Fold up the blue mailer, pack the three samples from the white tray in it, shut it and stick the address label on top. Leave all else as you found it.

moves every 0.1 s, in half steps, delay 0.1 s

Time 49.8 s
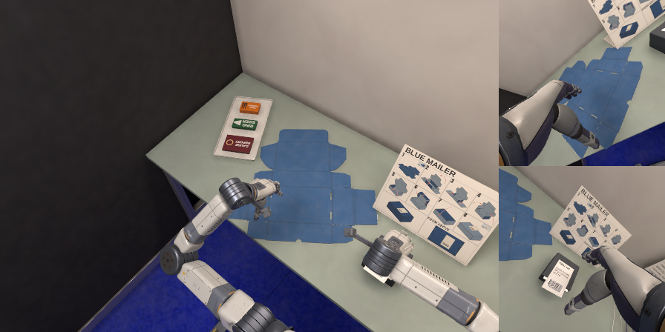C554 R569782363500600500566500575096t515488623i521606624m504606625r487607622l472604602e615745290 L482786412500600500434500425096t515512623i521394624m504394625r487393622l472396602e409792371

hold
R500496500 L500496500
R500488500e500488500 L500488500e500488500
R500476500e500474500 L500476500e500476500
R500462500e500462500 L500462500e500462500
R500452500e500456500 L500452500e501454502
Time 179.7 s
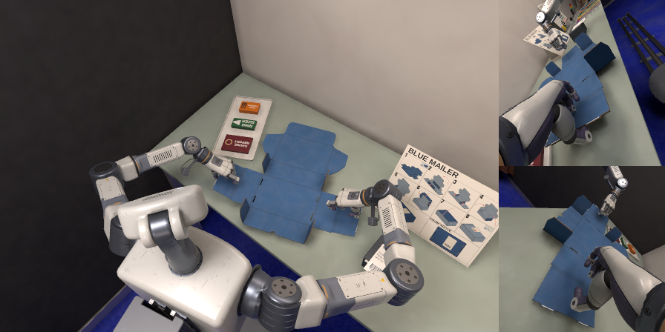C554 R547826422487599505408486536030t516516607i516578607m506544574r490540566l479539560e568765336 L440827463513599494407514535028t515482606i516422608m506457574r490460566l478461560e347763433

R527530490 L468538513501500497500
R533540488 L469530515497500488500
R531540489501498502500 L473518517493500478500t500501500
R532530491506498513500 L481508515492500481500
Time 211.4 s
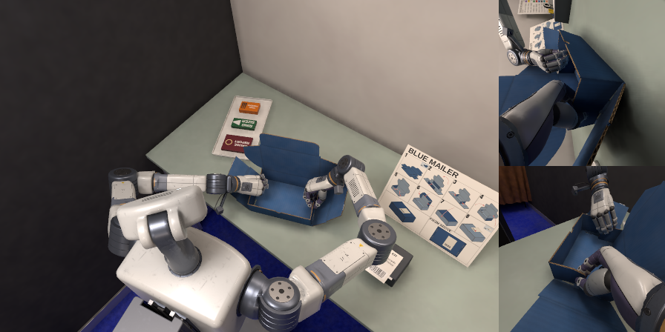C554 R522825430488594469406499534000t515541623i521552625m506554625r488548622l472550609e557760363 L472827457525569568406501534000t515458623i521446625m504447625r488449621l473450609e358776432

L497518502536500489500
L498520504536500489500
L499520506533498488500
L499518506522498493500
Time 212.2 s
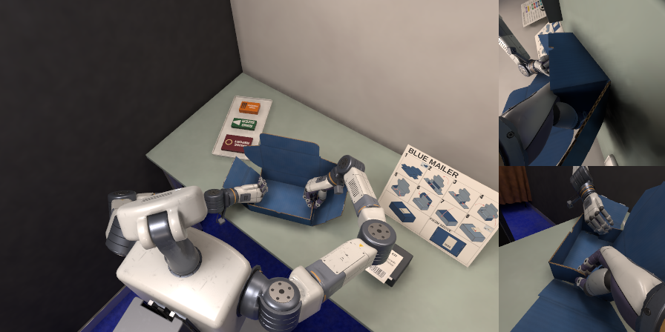C554 R522825430488594469406499534000t515541623i521552625m505554625r488547621l472550609e557760363 L472827456531548582406501535000t515458623i521447625m504447625r488448622l473450609e354788421

hold
R504514499503502498500 L500520507511500498500
R506514501507502496500 L500524507516500495500
R506516501508500495500 L498528508520498494500t506463478i498521489m501511494r500505497
R507516503507500496500t506533481 L495532508522500493500
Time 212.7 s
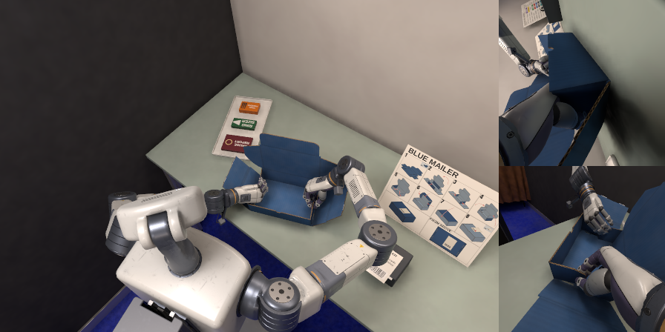C554 R522825430489595471406499534000t515541623i521552625m505554625r488547621l472550609e558760362 L472827456531545584406501535000t515458623i521447625m504447625r488448622l473450609e355790419

L495534508520500494500
hold
R504516502501500497500
hold
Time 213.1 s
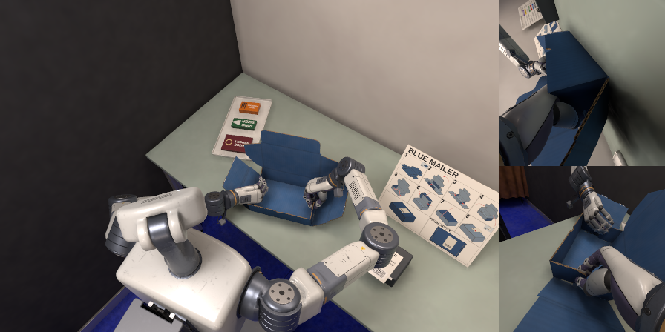C554 R523826430489596473406499534000t515542623i521552625m505554625r488545620l472550609e558760361 L472826457530539587406497534000t517458623i523446625m505447626r487451620l473450609e355790419

hold
Rt506533482m500486492r500501500
hold
Rm501487492r500498499 L498538504496502493500
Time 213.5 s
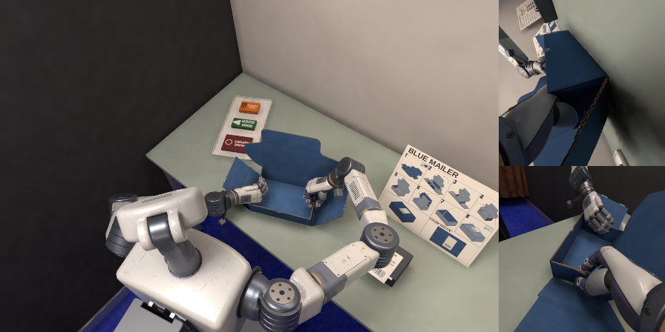C554 R523826430489596474406499534000t515541623i521552625m503554625r488545620l472550609e558760361 L472826457530539587406497534000t517458623i523446625m505447626r487451620l473450609e355790419

L499532506480500499500
R503516505499500498500 L501524509469500501500
R506518506494500499500 L503512515471500507500r501501500
R506520506493500500500 L502510513477500508500
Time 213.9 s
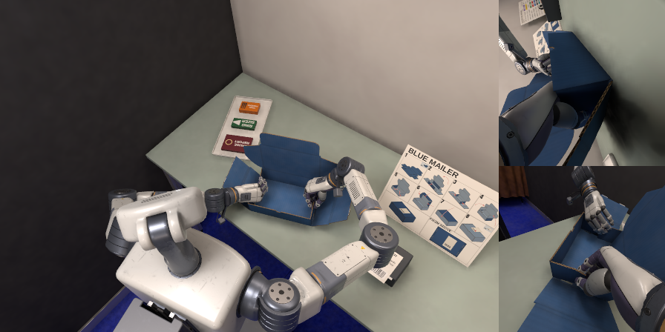C554 R522826431489596473406499534000t515541623i521552625m501553624r488546620l472550609e558761362 L472827457529553580406501534000t515458623i522446625m505447625r487448621l473450609e356784425

R509520506493500500500 L500512512487498506500
R508520505493500500500
R508518505491500501500
R507518503
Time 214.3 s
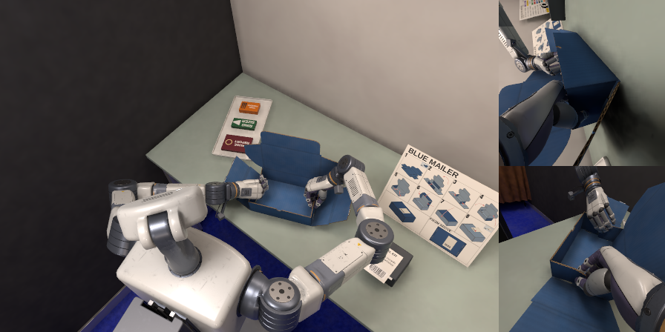C554 R523827432488594469406499534000t516541623i521552625m501553624r488545620l472550609e556761365 L472827457527560575406500534000t516458623i522446625m505447625r488448621l473450609e356781428

Rt504532482m504489494
R507514500499500498500
hold
hold
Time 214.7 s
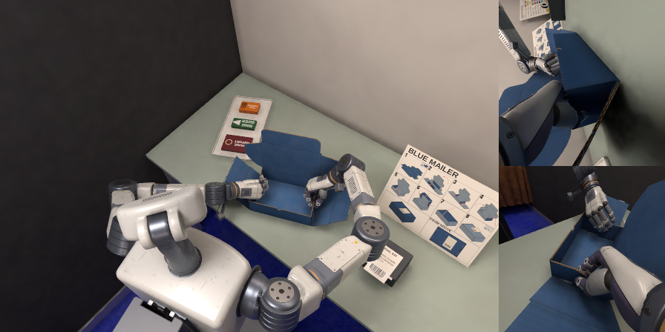C554 R523828432487593466406499534000t516541623i521552625m504554624r488545620l472550609e554762367 L472827457528559575406501534000t516458623i522446625m505447625r488448621l473450609e356781427

L499520506512500497500
L501524504526500493500
L499530503530498490500
L498534504526498493500
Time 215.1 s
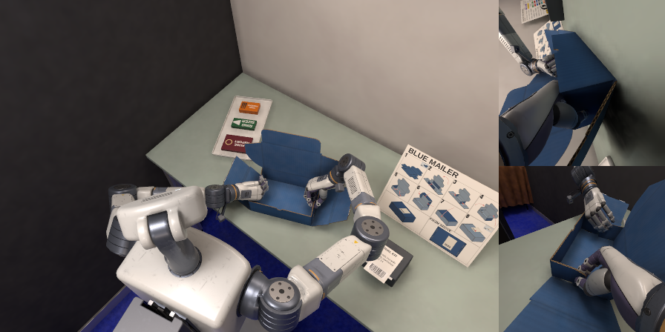C554 R523828432487593466406499534000t516541623i521552625m505554624r488546620l472550609e554762367 L472827457530549582406501534000t515458623i522446625m505447625r487447621l473450609e355788421

L497534507517498496500
R506516501 L496536505512500500500
hold
hold
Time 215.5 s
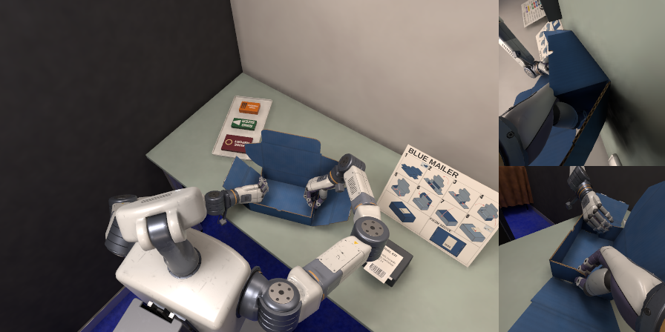C554 R523827432487593466406499534000t516541623i521552625m505554624r488546621l472550609e554762367 L473827457531543585406501534000t516458623i522446625m505447626r487447621l473450609e355790419

L497536507
Rt503532483r501497498
hold
Rt501517493i499488495m500494497r500498499
R507514503t500500499i500499500m500499500r499500500
R507512503t500498500i500502500m500502500r500502500l500502500
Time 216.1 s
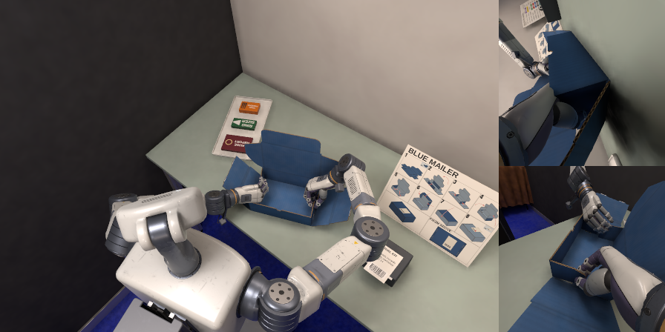C554 R523827432487593466406499534000t516541623i522552625m506554624r488546620l472550609e554762367 L473827457531543585406500534000t516458623i522446625m505447626r487447621l473450609e355790419

R507510503t500497500i500504500m500504500r500505500l500505500
R504496499505500497500t499491500i501515501m500510500r499514500l500515500
R502474496515500497500t499475500i500524499m500522501r500530500l499524500
R502448492528502499500t499472501i499524500m499526501r500533500l500530500
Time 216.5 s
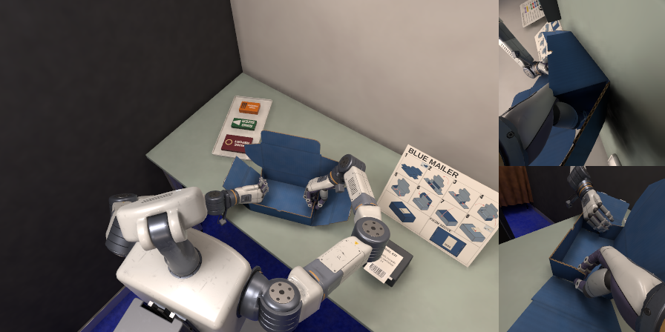C554 R524827431488594467406500534008t516536623i522558626m506559624r487553621l472557609e555762366 L473827457531544585406500534000t516458623i522446625m505447625r487447621l473450609e355790419

R501434487535502499500i499518500r501520501l499521500e560466423
R506426487539504501500t500491500i499509500r500511500l501511499e556466418
R511422488539504505500m499503500r500504500l501504499e548472419
R528426489540506510500
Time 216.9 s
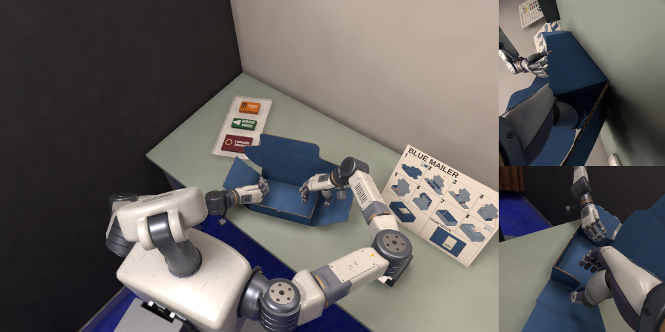C554 R524815429489599489406493534060t515509624i521584626m505584625r487583622l471586610e565756352 L473827457530543585406499534000t516458623i522446625m505447625r487447621l473450609e355789420

R545432485536506512500
R571450478533506514500
R593474471525506517500
R611498466519506519500e511506426
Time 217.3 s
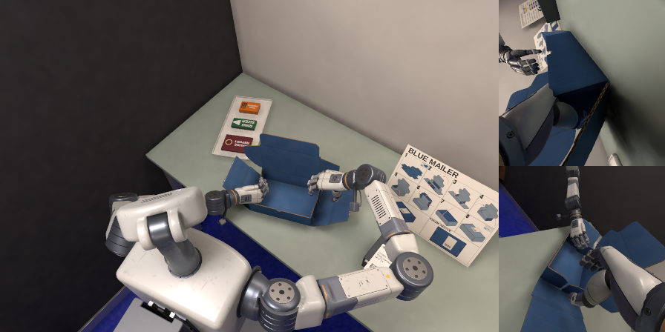C554 R534800425481597518409476534062t515508624i521585625m504585625r487586621l472588609e573754330 L472827457530543585406499534000t516458623i522446625m505447625r487448621l473450609e355789420

R619514466518506520500e506508443
R609534470515504519500
R598562475512502518500
R582588483509500518500
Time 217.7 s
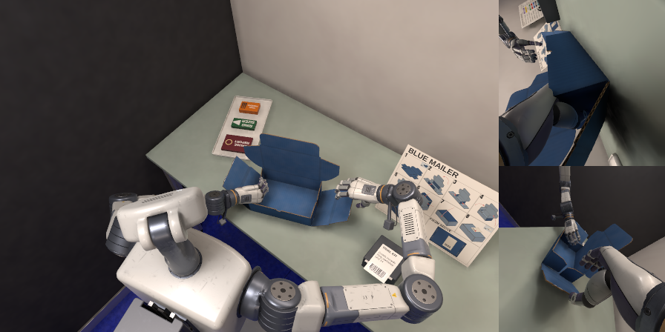C554 R556803417470590531415460533062t515508624i521585625m504585625r487586621l472588609e573758322 L472827457530543585406499534000t516458623i522446625m505447626r487448621l473450609e355789420

R573604488509498518500
R552588495507496515500
R526552500
hold
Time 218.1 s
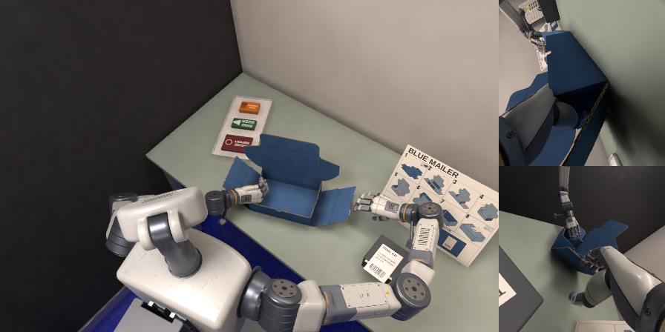C554 R568819414459584536419448529062t515508624i521585625m504585625r487586621l472588609e569767330 L473827457530543585406499534000t516458623i522446625m505447625r487448621l473450609e355789420

R499504506
hold
hold
hold
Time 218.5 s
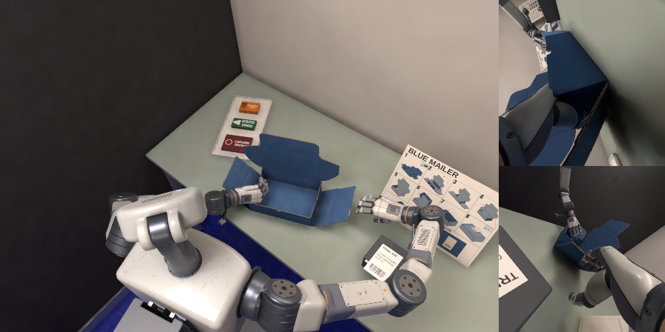C554 R568820414459584536419449529062t515508624i521585625m504585625r487586621l472588609e569767330 L472827457530543585406499534000t516458623i522446625m505447625r487448621l473450609e355790420

R500504507
hold
R500504507
R500504507
hold
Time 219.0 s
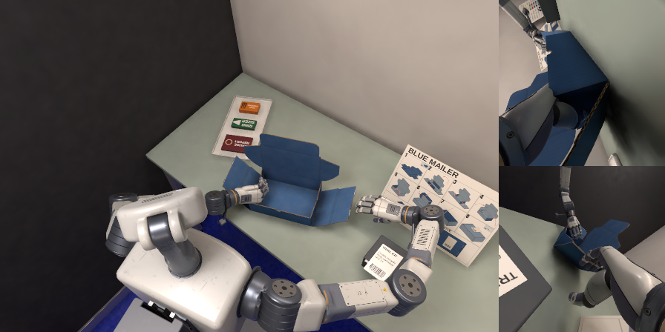C554 R568820414459584535419449529062t515508624i521585625m504585625r487586621l472588609e569767330 L472827457530543585406499534000t516458623i522446625m505447625r487448621l473450609e355790420

hold
R483524511501502504500
R468538516502502506500e483534504 L498534511
R458522520e487532494
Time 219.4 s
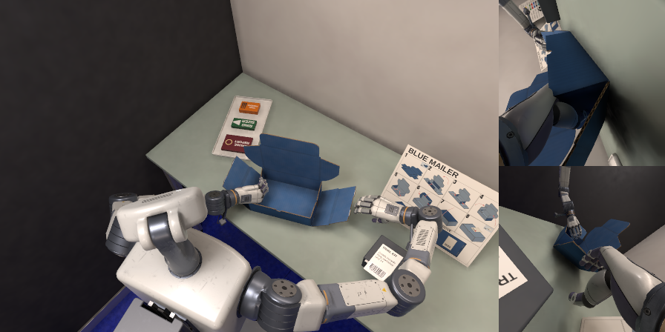C554 R565824416458583536420447529062t515508624i521585625m504585625r487586621l472588609e567770331 L472827457530543585406499534000t516458623i522446625m505447625r487448621l473450609e355789420

R461488521499500498500e498510482
R458464520497500495500
R455460522496500493500 L499534513
R451460524494498494500
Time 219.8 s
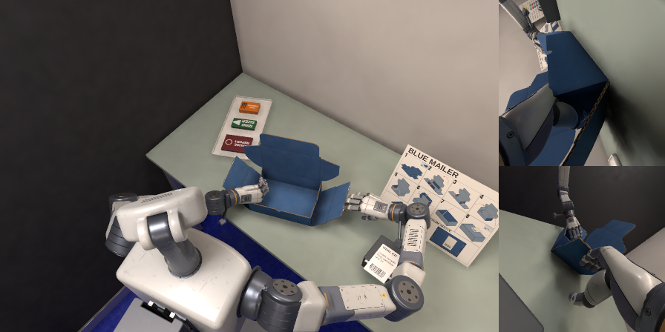C554 R557819418459584535419449529062t515508624i521585625m504585625r487586621l472588609e567771328 L473827457531544585406500534000t516458623i522446625m505447625r487447621l473450609e355789419

R448462527494498494500
R445466529492498495500
R440474529490496499500 L497532514
R437482531489494502500e500492529
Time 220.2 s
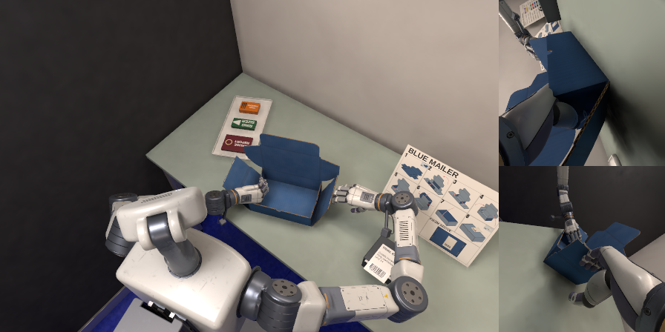C554 R547812422462587531417453531062t515508624i521585625m504585625r487586621l472588609e569768326 L473827457531544584406500534000t516458623i522446625m505447625r487447621l473450609e355789419

R435492533488494503500
R436498534485494503500
R434506534484492501500
R436516534484494494500m500501500
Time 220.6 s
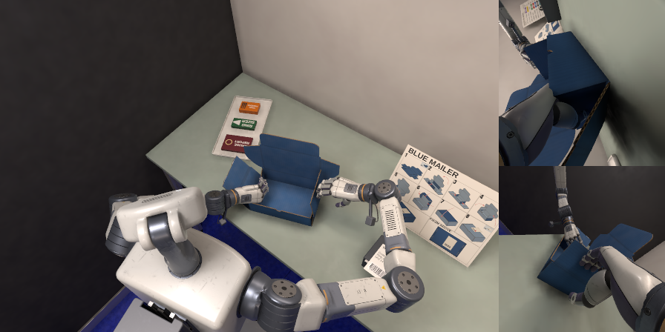C554 R532810428460589520416455531061t515508624i521583625m504585625r487586621l472588609e567767335 L473827457531544584406500534000t516458623i522446625m505447625r487447621l473450609e355790419

R441530531484496486500
R453540526486498478500i500504500e492490536
R463546520487498473500i500505500
R480534513492500477500i500505500
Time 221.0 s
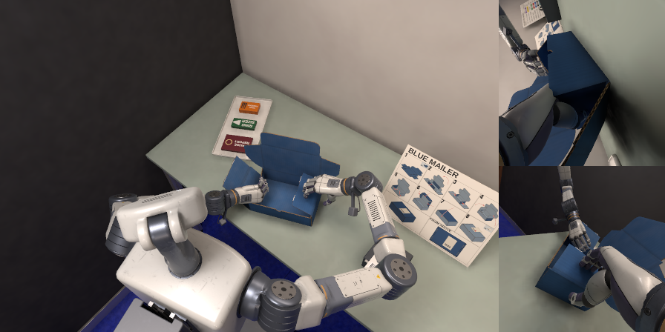C554 R523815431469594512411467533061t515508624i521583625m504584625r487586621l472588609e566767341 L473827457531544584406500534000t516458623i522446625m505447626r487447621l473450609e355790419

Rm500502501
Ri500499500m500503501
Ri500499500
Rm500503501
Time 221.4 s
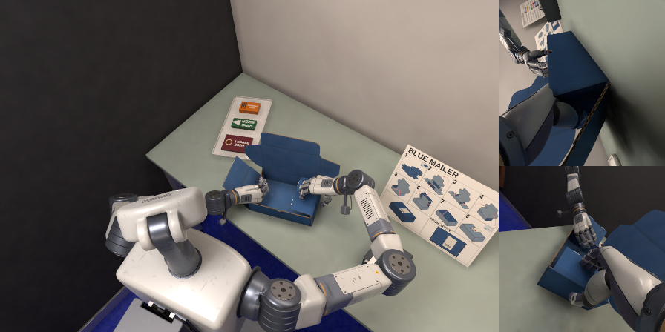C554 R522817431476597510409474533062t515508624i521586625m504585625r487586621l472588609e566766344 L473827457531544584406500534000t516458623i522446625m505447626r487447621l473450609e355790419

R500512507498500497500t500506500i500495500m500496500r500495500l500494500
R497520507493500490500
R494526506492500484500t500505500i500495500m500495500r500495500l500495500
R495530508491500479500t500504500i500495500m500495500r500495500l500495500
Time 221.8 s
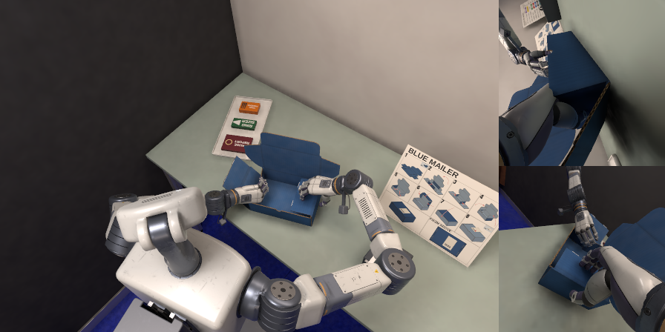C554 R521819432481598507408480534053t515514624i521581625m504582625r487581621l473582609e565765345 L473827457531544584406500534000t516458623i522446625m505447626r487447621l473450609e355790419

R495532508491500479500t500504500i500495500m500496500r500495500l500495500
R495534508492500481500t500504500i500499500m500501501r500495500l500495500
R498534508492500481500t500504500i500502500r500495500l500495500
R502534506494500483500t500503500r500495500l500495500
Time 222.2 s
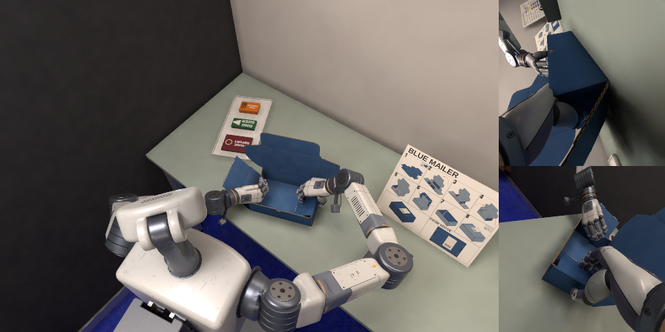C554 R520825432494600503406494535047t515518624i521579625m504581625r487575621l472576609e564764348 L473827457531544585406500534000t516458623i522446625m505447626r487447621l473450609e355790419

R503532505493500485500t500503500r500501500l500495500
R505530504494500487500t500503500r500501500l500495500
R508528505495500492500t500503500l500495500
R508524505496500493500t500503500l500495500
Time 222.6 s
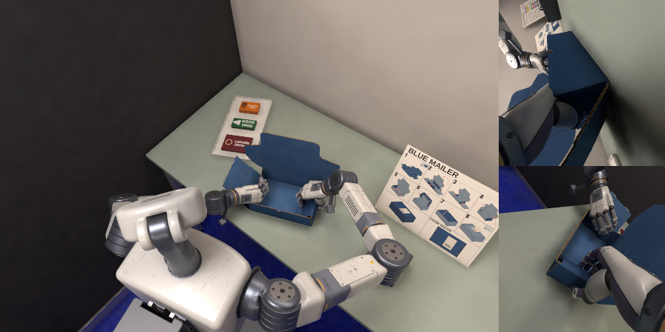C554 R521829432503600500406502535044t515521624i521580625m504581626r487576621l472570609e563764350 L473827457531544585406500534000t516458623i522446625m505447626r487447621l473450609e355790419

R507522503497500495500t499503500r500500501l500495500
R505518504t499503500l501500500
R505516504t500503500l500501500
Rt501505499i500496500m500497499r500498499l500510500
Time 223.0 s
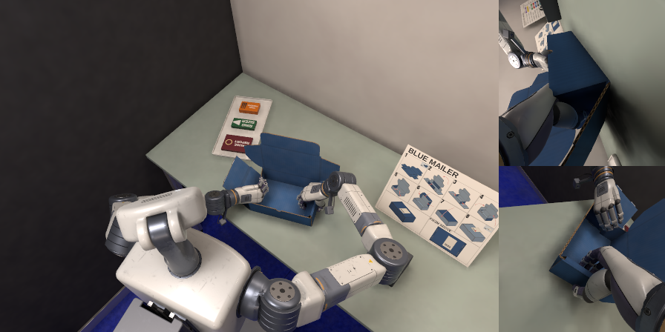C554 R522832431505600499406505534040t515525624i521580625m504581626r487576622l473568609e563765351 L473827457531544584406500534000t516458623i522446625m505447626r487447621l473450609e355790419

Rt501505499i500495500l500508500
Rm500497500l500505500
Rt500504499i500496499m500498500r500499500
Rt500505499i500496500m500498500
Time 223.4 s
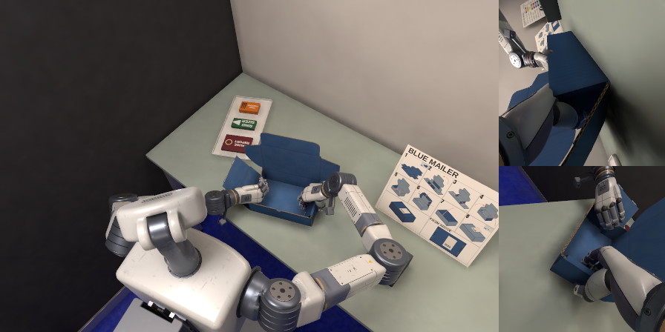C554 R522833431505600498406506534034t515528623i521577625m504578625r487575621l472575609e563765351 L473827457531544584406500534000t516458623i522446625m505447626r487447621l473450609e355790419

R503502505499500503500t500506499i500495500m500498500
R508502505504500514500t501507499m500498500r500499500
R511504502509500525500t501509498i500494499m500497500e505516475
R513506501511502531500t501510498i500493499m500496500r500498500
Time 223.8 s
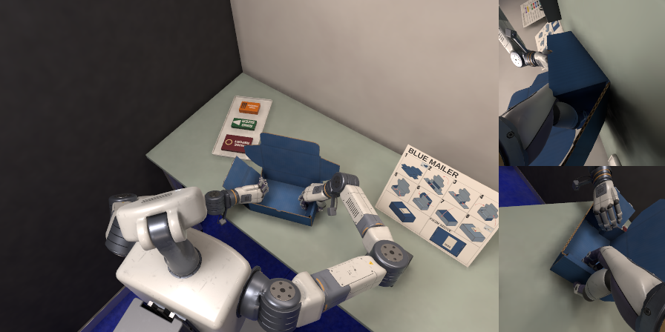C554 R523833431497600501406497535029t516531623i521574625m504575625r487574621l472575609e563766349 L473827457531544584406500534000t516458623i522446625m505447626r487447621l473450609e355790419

R514504503511502531500t500510497i500492498l500499500
R513506501510500530500t500510497i500492498m500496499r500498500
R511506502509500525500t501510497i499492499m500496499r500498500
R507504503505500516500t501509497r500498500l500499500
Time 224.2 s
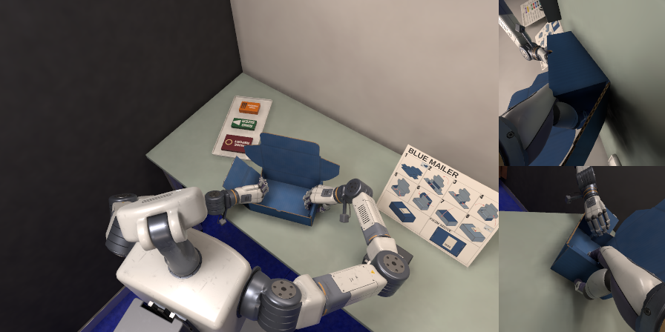C554 R524833430479597508409478534019t516537622i521570624m504571624r487572621l472575609e563770345 L473827457531544584406500534000t516458623i522446625m505447626r487447621l473450609e355790419

Rt501509497i500493499m500498500r500498500
Rt501510497i500493498m500497500r500498500l500499500
Rt501512496i500493498r500498500l500498500
Rt501513495i500493498m500497499r500498500 L499534513
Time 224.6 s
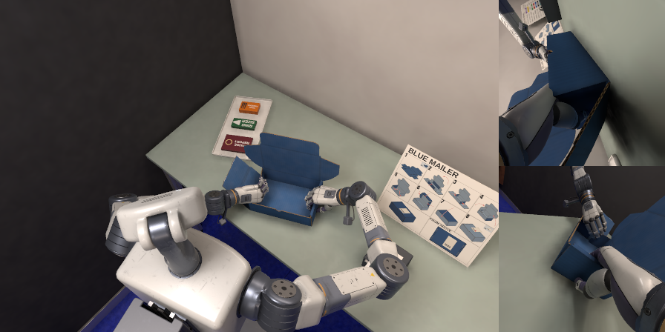C554 R525833430475596510410473534012t516539622i521565624m504568624r487570621l472574609e562772343 L473827457531544584406501534000t516458623i522446625m505447625r487447621l473450609e355790419

Rt501514495m500497499r500497500
R497504507497500495500t501515494i500494498l500498500
R494504509493500485500t502516494i499493499m500498500r500497499
R492502510490500478500t502517493i499494499m500498500r500497499l501497500
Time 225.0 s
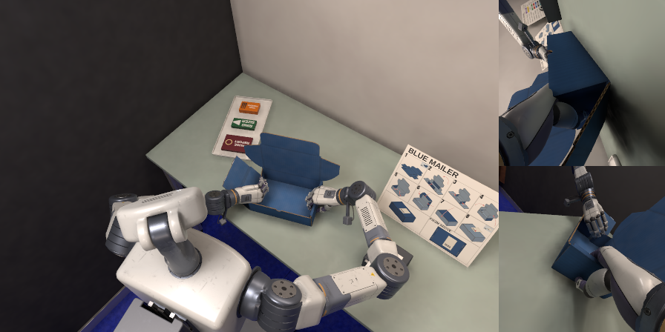C554 R525833430480598508409478534007t516542621i521562623m504564623r487566621l472572609e563771344 L473827457531544584406500534000t516458623i522446625m505447625r487447621l473450609e355790419

R489502512489500476500t502517493i500493499m500498500
R488504510489500472500t502520491i500491497m500497499l500498500e503468527
R488504510487500468500t502521490i500491497m500497499r500499500
R489504509494500483500t502523490i500491497r500499500
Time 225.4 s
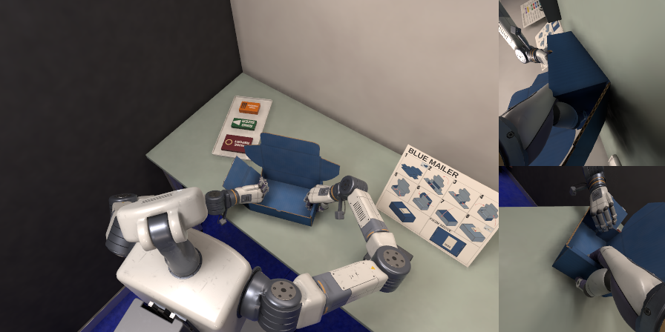C554 R525833430496600502406495535005t516542622i521561624m504562623r487564620l473570609e563767347 L473827457531544584406500534000t516458623i522446625m505447625r487447621l473450609e355790419

R495502508502500506500t503524489i500491497m501497500r500498500l500498500
R499502506509500525500t503526487i499490497
R501504504511500531500t503528486i499489496m500496499r500498500
R501504504511500531500i499487496m500495498l500498500
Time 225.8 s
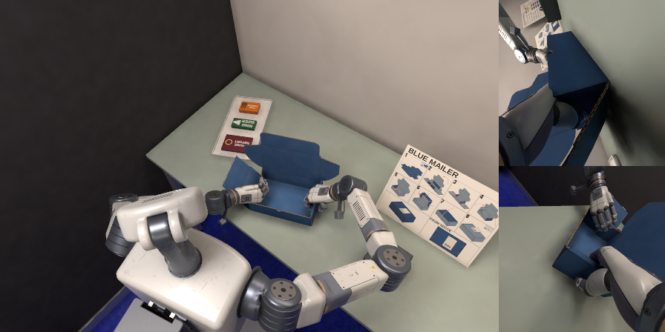C554 R525833430489599505407488535004t515542622i521561624m504562624r487563621l473568609e563768346 L473827457531544584406500534000t516458623i522446625m505447625r487447621l473450609e355790419

R503504505510498530500t504528485i500486495m500494498r501497499
R502504506507498522500t504529484m500494497l500498500
Rt504530484i499485494
Rt504531483i499485494m500494497
